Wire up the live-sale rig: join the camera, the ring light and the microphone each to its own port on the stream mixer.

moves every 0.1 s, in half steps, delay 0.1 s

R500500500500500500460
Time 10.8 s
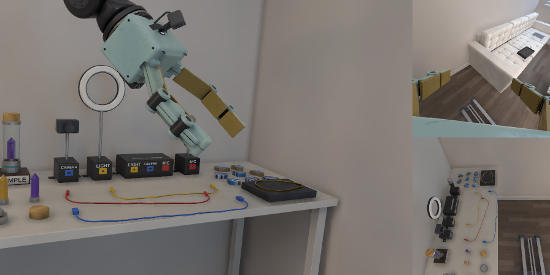C510 R507530419571566475466501406176e430360416

R495504512503504500460
R487508531506510500460
R477514554508518499460
R469520569514528499460
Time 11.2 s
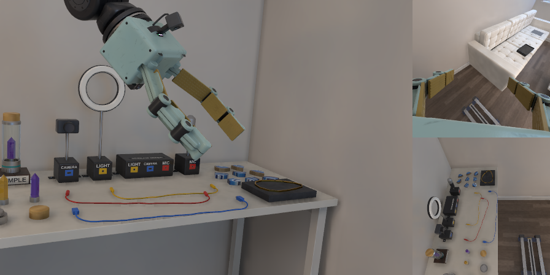C510 R505532425569567473459505409146e428362421

R467524577521538500460
R466524579526548501460
R466524576530554502460
R467522575533558505460
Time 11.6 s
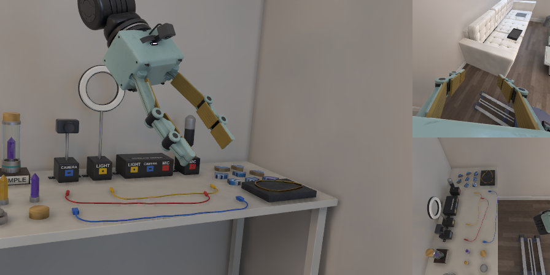C510 R498537441559572463432519429089e426367432

R469522569536560507460
R472520566536562510460
R473520564536564510472
R475518563535566512500
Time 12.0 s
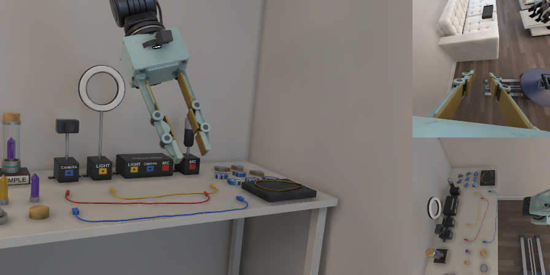C510 R491541455537583459408528472032e428370435

R476518558534568516500
R477518557534570519500
R476518558533570520500
R474518560531570522500
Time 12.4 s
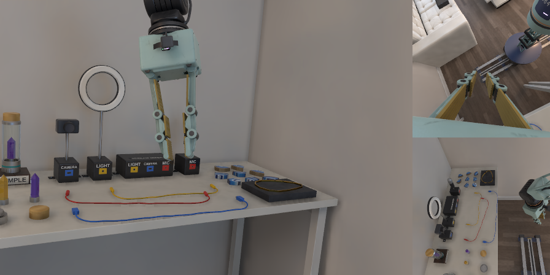C510 R485545467509594467405519525032e436373434

R476518558530570523500
R478516555527572526500
R477514554528572529500
R477514554525570529500
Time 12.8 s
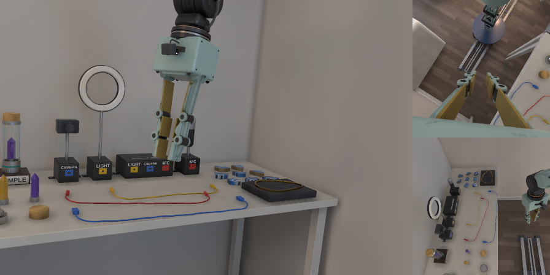C510 R480548480482597486429497570032e447376432

R477516554522570532500
R477516554521570534500
R480516554518570534500
R477514554515570534500
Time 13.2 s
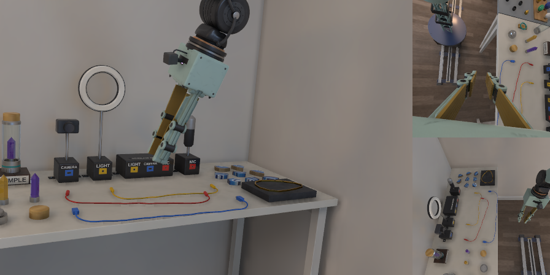C510 R474551491461591512474477594032e457381429

R477516557513570537500
R478514555513568537500
R478516555511566536500
R477516557507564535500
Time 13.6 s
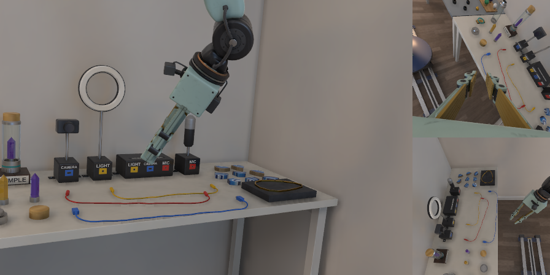C510 R469555504452579538526471592032e465387430

R476518558504562535500
R476518561504560532500
R472518563504558532500
R469518566501556530500
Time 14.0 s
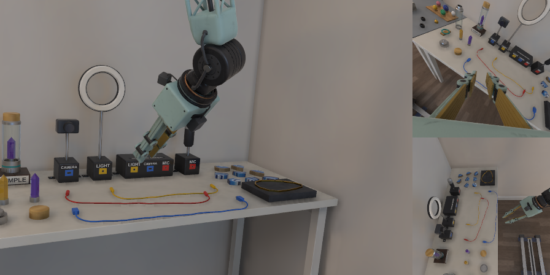C510 R463558517455567559567482572032e468393435

R470520572500554527500
R466522576500552524500
R465528583500548521500
R461528591500546521500
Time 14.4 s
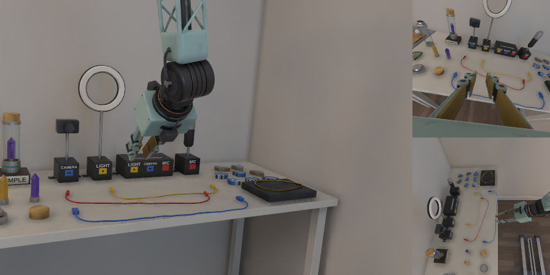C510 R457563534468561572590497543032e462398447

R454532598501532514500
R452534604505514504500
R454540605507500498500
R456548602508494497500
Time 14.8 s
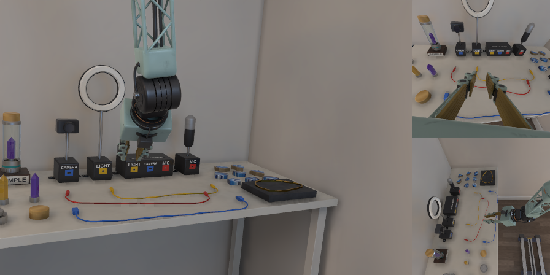C510 R447570556473558577595503531032e452408462

R462554586507492498500
R469556569505494497500
R479548545504496498500
R486536528
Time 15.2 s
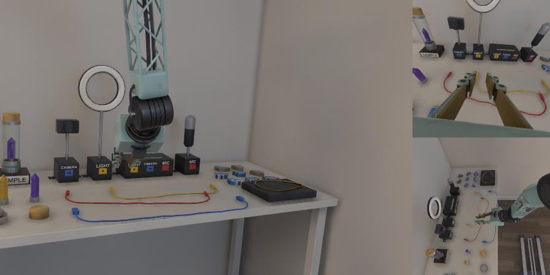C510 R441581571469556577593501537032e449421474

R494524513
R498510506501500498500
R499506502
hold
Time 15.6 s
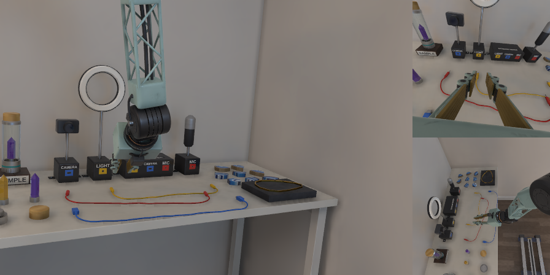C510 R440584573469556577593500537032e448425476

hold
hold
R499502502
R492516512
R485532524
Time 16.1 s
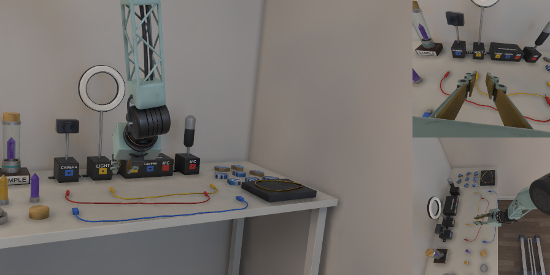C510 R439585574469556577593500537032e448426477

R478546534
R474550539501498498500
R473556540
R475556541
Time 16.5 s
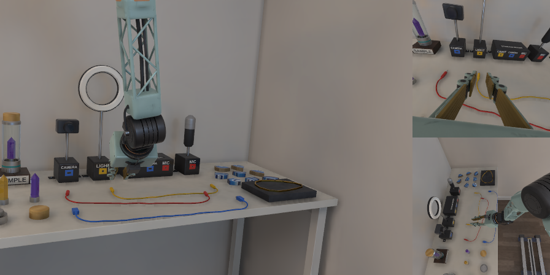C510 R435594581468556576592500538032e445436484

R477548538
R478542534
R486530528
R493522518500502500500
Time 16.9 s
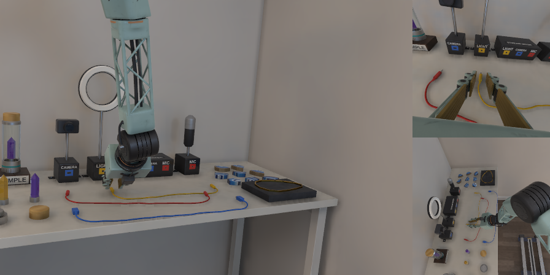C510 R430604589468556576592500539032e441446490

R496508510
R497504503
hold
hold
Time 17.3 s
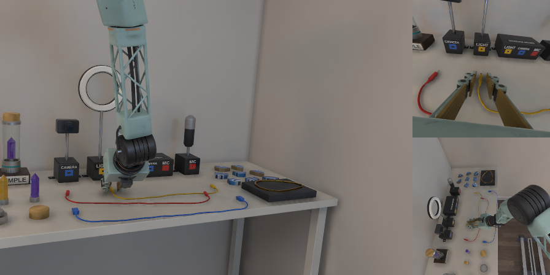C510 R429606591468556577592500538032e441447491

R500504500500500500490
R500504500500500500490
R500502500500500500490
R500502500500500500490
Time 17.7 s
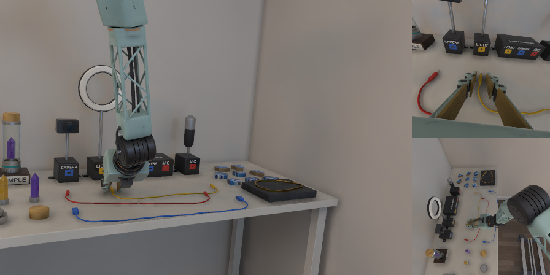C510 R429606591468555577593500538022e441447491

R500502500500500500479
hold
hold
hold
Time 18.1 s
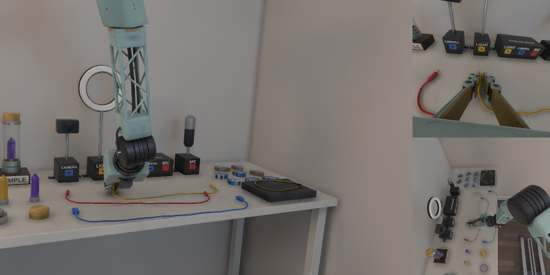C510 R429606591468555577593500538010e441448491

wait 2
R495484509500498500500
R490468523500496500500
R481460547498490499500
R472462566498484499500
